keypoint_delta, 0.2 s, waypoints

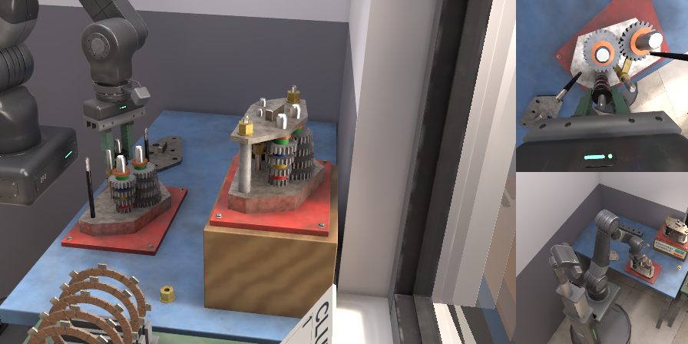R -257 464 1011, 0 100 0, -61 0 -79, 33. Base. Camera 566, 1 44 90, 100 -3 0

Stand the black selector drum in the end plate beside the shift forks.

R500500500508501509494501492 B500500500
